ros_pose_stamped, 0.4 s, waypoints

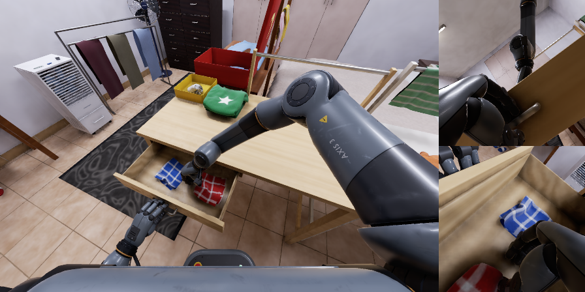R 439 112 680, -12 -17 -98, 36 91 -20, 32, tips 17 23 124, 26 71 124, 6 71 124, -15 71 121. L 312 219 701, 74 -36 -57, -52 23 -82, 22, tips 17 -27 124, 25 -66 125, 6 -66 125, -14 -66 121. Base. Head 0 50. Camera 127 0 1310, 64 0 -77, 0 -100 0
right_pose: {position: {x: 0.4385, y: 0.1121, z: 0.6802}, orientation: {x: -0.188, y: -0.977, z: 0.094, w: 0.044}}
right_gripper: {position: 0.0320}
right_thumb: {thumb_x: 0.0169, thumb_y: 0.0227, thumb_z: 0.1237}
right_index: {index_x: 0.0257, index_y: 0.0712, index_z: 0.1243}
right_middle: {middle_x: 0.0056, middle_y: 0.0714, middle_z: 0.1243}
right_ring: {ring_x: -0.0148, ring_y: 0.0714, ring_z: 0.1213}
left_pose: {position: {x: 0.3119, y: 0.2190, z: 0.7005}, orientation: {x: -0.477, y: 0.746, z: -0.395, w: 0.243}}
left_gripper: {position: 0.0222}
left_thumb: {thumb_x: 0.0169, thumb_y: -0.0272, thumb_z: 0.1237}
left_index: {index_x: 0.0252, index_y: -0.0659, index_z: 0.1248}
left_middle: {middle_x: 0.0056, middle_y: -0.0658, middle_z: 0.1247}
left_ring: {ring_x: -0.0143, ring_y: -0.0660, ring_z: 0.1206}
base: {forward: 0.0000, left: 0.0000, turn_left: 0.000}
head: {pan: -0.001, tilt: 0.872}

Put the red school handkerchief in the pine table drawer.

right_pose: {position: {x: 0.4385, y: 0.1141, z: 0.6822}, orientation: {x: -0.188, y: -0.977, z: 0.092, w: 0.044}}
right_gripper: {position: 0.0360}
right_thumb: {thumb_x: 0.0169, thumb_y: 0.0203, thumb_z: 0.1236}
right_index: {index_x: 0.0264, index_y: 0.0733, index_z: 0.1243}
right_middle: {middle_x: 0.0056, middle_y: 0.0734, middle_z: 0.1243}
right_ring: {ring_x: -0.0145, ring_y: 0.0732, ring_z: 0.1213}
left_pose: {position: {x: 0.3117, y: 0.2194, z: 0.7002}, orientation: {x: -0.480, y: 0.746, z: -0.393, w: 0.241}}
left_gripper: {position: 0.0225}
left_thumb: {thumb_x: 0.0168, thumb_y: -0.0271, thumb_z: 0.1239}
left_index: {index_x: 0.0251, index_y: -0.0663, index_z: 0.1243}
left_middle: {middle_x: 0.0056, middle_y: -0.0661, middle_z: 0.1250}
left_ring: {ring_x: -0.0146, ring_y: -0.0657, ring_z: 0.1209}
base: {forward: 0.0001, left: 0.0000, turn_left: -0.001}
head: {pan: 0.007, tilt: 0.871}
